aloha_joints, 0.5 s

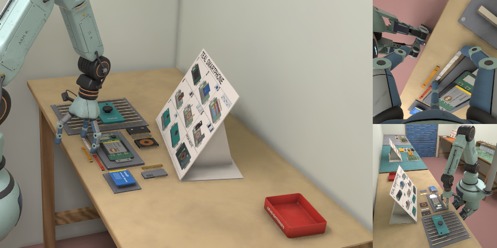R joints -27 22 126 1 34 26, 270 177 22, -20 -1 -98, 98 0 -20, 112, tips 0 -63 147, 56 33 146, -55 32 146. Torso joints 240. Base. Camera -189 -1517 907, 40 82 -42, 91 -41 7
[-0.474, 0.375, 2.199, 0.017, 0.601, 0.461, 0.79, 0.000, -0.063, 0.147, 0.056, 0.033, 0.146, -0.055, 0.032, 0.146, 0.240, 0.000, 0.000, 0.000]

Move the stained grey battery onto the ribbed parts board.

[-0.478, 0.349, 2.196, 0.011, 0.632, 0.454, 0.66, 0.000, -0.052, 0.147, 0.047, 0.027, 0.147, -0.045, 0.027, 0.147, 0.240, 0.000, 0.000, 0.000]
